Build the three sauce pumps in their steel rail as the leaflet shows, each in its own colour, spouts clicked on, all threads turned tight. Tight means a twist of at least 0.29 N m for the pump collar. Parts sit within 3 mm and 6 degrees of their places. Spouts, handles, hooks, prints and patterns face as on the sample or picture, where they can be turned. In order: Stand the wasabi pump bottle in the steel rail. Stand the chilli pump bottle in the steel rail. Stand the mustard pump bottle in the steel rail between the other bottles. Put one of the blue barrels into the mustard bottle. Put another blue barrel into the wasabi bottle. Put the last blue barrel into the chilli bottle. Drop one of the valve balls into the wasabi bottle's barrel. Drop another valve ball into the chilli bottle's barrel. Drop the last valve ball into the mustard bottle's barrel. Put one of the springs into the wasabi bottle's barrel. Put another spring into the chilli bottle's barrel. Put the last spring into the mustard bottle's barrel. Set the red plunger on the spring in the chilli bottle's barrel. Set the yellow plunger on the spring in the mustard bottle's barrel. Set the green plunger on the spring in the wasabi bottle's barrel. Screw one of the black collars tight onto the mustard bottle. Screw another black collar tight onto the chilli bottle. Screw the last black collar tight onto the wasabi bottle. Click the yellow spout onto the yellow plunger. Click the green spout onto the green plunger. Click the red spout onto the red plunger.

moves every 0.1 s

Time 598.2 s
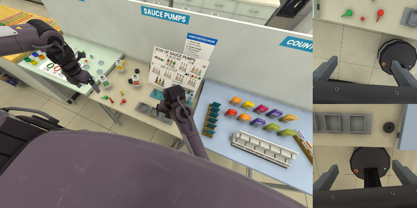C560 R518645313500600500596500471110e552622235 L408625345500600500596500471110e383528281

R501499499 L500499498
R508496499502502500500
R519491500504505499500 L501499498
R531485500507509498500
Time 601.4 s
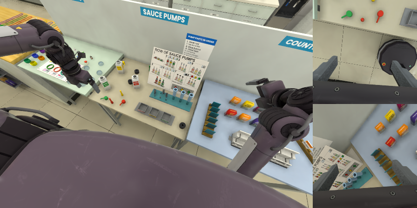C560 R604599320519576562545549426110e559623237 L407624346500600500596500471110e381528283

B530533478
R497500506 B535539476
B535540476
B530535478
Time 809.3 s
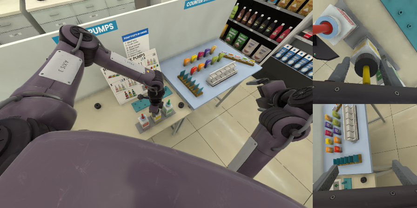C560 R604599319519577561545549425110e559622234 L499667333500600499525501597061e441551329

L499462500
L496457500500498500500
L483467502500492500500
L469484505500486500500
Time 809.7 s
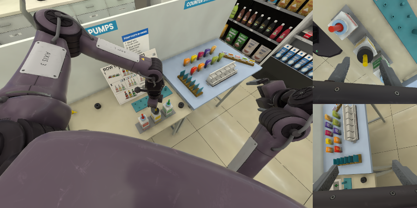C560 R604599320519577562545549425110e559622235 L496651334500600500519500598061e433542328

L459499508500483500500
L456509509500482500500
L456513509500482500500
L457514509500482500500e466516485
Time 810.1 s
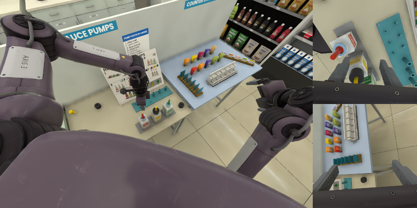C560 R604599320519577561545549425110e559622234 L478654338500600500492500600061e417544322

L457514508500482500500e466516483
L457513509500482500500
L458513509500482500500
L458514508500482501500
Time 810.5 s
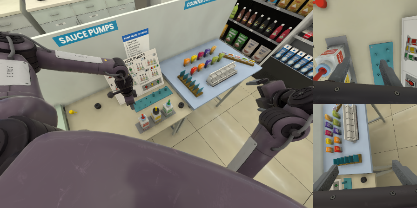C560 R604599320519577562545549425110e559622234 L461660342501600499468501595061e403549314

L458514509501482501500e479512482
L458514509501482500500e482512483
L457513508500482500500e486506486
L458513509500482500500e490502490
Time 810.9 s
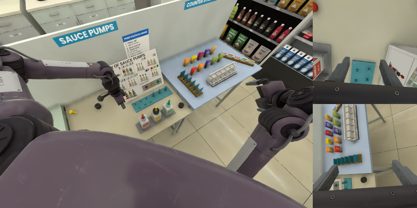C560 R604600320519577561546549425110e559622234 L442667346500600500443500582061e395553306

L458513509500482500500
L459512509501482500500
L459513508501483501500
L458514508500483501500
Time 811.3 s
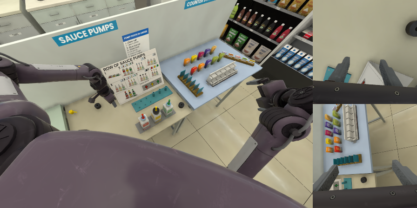C560 R604599320519577561545549425110e560622235 L420673350500600500421500561061e391554302

L458513509500482500500
L458513508501482500500
L458513508501482500500
L459513509500482500500
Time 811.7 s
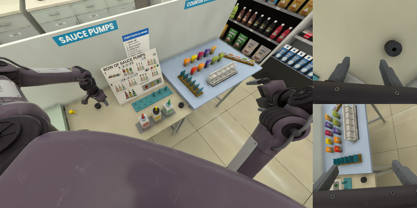C560 R604599320519577561545549425110e560622235 L401680354500600500407500536061e391557301

L461514508500483500500
L465516507500484501500
L475515505501488501500
L487513502501492500500
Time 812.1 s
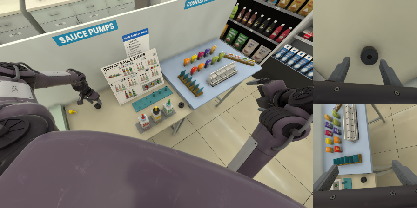C560 R604599320519577561545549425110e560622235 L387686357500600499401500515061e396564304

L494507500500495500500
L499501499
hold
hold
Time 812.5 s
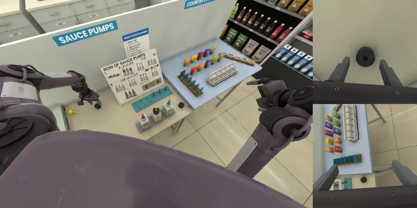C560 R604599320519577561545549425110e560622235 L384689358500600500400501509061e397566305

hold
hold
L501498498
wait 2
L501498499
hold
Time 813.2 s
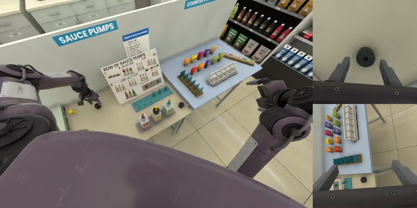C560 R604599320519577561545549425110e560622235 L384689358500600500400500509061e397566305

hold
L500504499
L500510499
L500515499
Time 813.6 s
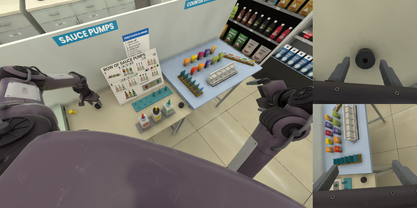C560 R604599320519577561545549425110e560622235 L384692358500600500400500509061e398568305

L501517500
L501515499
L501510498
L500504498
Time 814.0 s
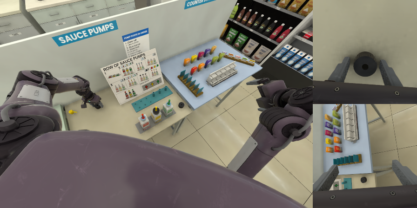C560 R604599320519577561545549425110e560622235 L384698358500600499400500509061e402574307

hold
hold
L501499498501500501477
hold
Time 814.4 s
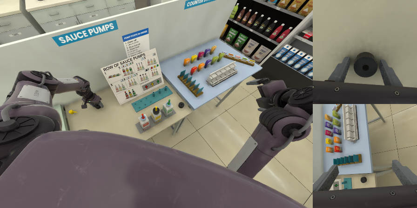C560 R604599320519577561545549425110e560622235 L384699358500600500400500509061e402574307

L500498499500500500500
hold
hold
hold
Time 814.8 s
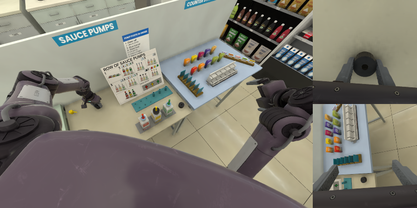C560 R604599320519577561545549425110e560622235 L384698358500600500400500509042e402574307

hold
hold
L502487498500498500495
L504475497500495500500
L512468494500489500500
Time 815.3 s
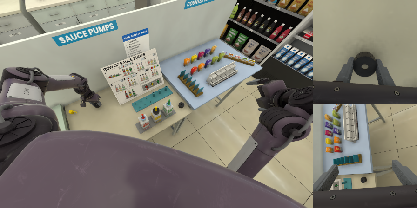C560 R604599320519577561545549425110e560622234 L385692357500600500400500503042e399569305

L522467490500484500500e481473489
L530469487500482500500
L534473485500482500500
L537476484500482500500
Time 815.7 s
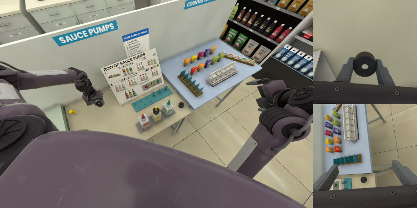C560 R604599320519577561545549425110e560622235 L399679352499600501403500476042e390559299

L538478484500481499500
L539481484499481499500
L539482484499481500500
L539483483500481500500
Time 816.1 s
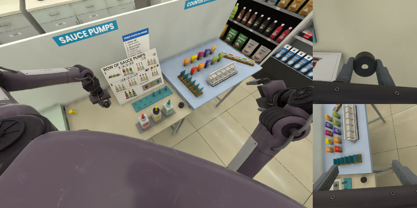C560 R604599320519577561545549425110e560622235 L416671346500600500414500449042e387556294

L540483483500481500500
L540483483500481500500
L540484483500481500500
L540484483500481499500
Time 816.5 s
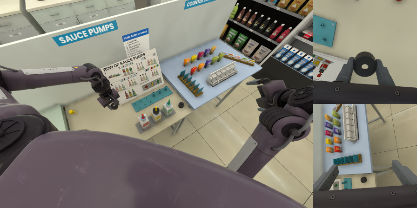C560 R604599320519577561545549425110e560622235 L433664339500600500432500426042e387556295

L540484483500481499500e509500512
L539484483499481500500e512500516
L540483483499481500500e514501518
L540483483500481500500
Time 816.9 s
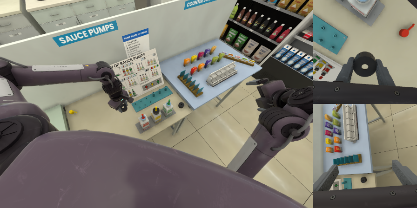C560 R604599320519577561545549425110e559622234 L451657332500600500456500410042e391556301

L540483483500481500500
L540484482500481500500
L540484483500481500500
L539486483500481500500e528497525
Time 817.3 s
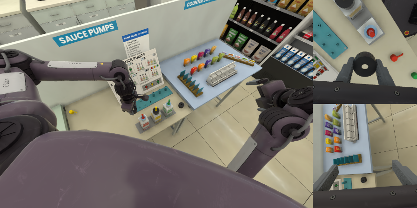C560 R604599320519577561545549425110e559622234 L469650325500600500484500401042e399558309

L536489484500482500500e532489526
L528495488500486500500e526491520
L518502491499490500500e519496513
L508503495e510500506
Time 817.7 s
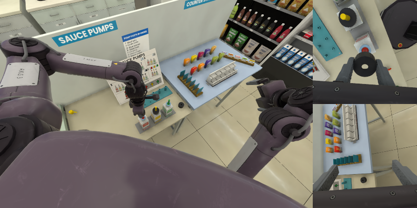C560 R604599320519577561545549425110e559622235 L479648321499600500503500400042e410554318

hold
hold
hold
L501499499
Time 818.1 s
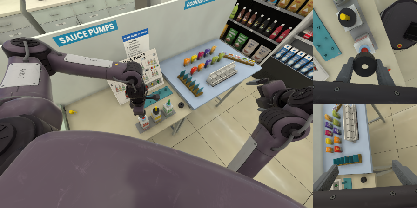C560 R604599320519577561545549425110e559622234 L479649321500600500503500400042e411555319

hold
L501502499
L500507499
L500511499
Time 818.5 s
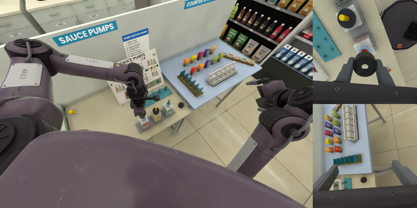C560 R604599320519577561545549425110e559622234 L479650321500600500503500400042e411555319

L500511500
L500512499
L500514499
L500516499
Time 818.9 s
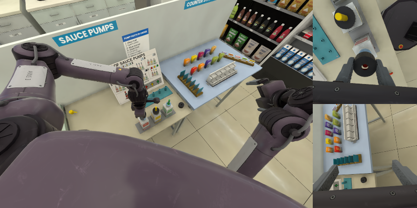C560 R604599320519577561545549425110e559622234 L479657321500600500503500400042e412558319

L500517499
L499516499501500500504
L500514499
L500512499
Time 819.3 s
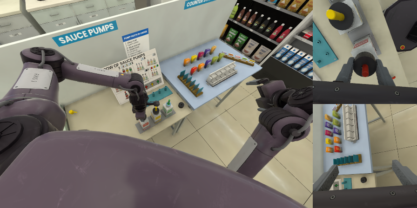C560 R604599320519577561545549425110e559622234 L479664321500600500503500400042e413562319

L500510499
L500507499
hold
hold
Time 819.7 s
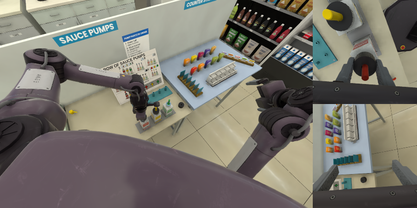C560 R604599320519577562545549425110e559622235 L480666322499600500503500400042e414563320

hold
hold
hold
hold
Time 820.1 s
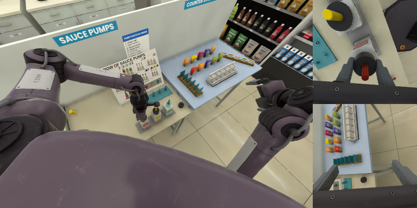C560 R604599320519577561545549425110e559622235 L480666322499600500503500400042e414563320

L499502499
L499499499
hold
hold
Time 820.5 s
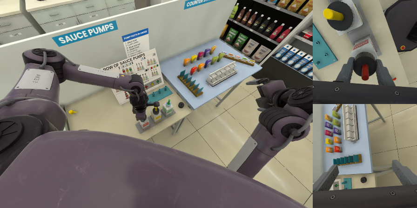C560 R604599320519577561545549425110e559622234 L479666321500600500503500400042e414563319

L499502498
L499504498
L500505499
hold
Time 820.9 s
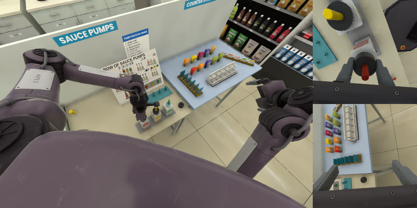C560 R604599320519577562545549425110e559622235 L479666322499600500503500400042e414563320

hold
L499502499
L499499499
hold
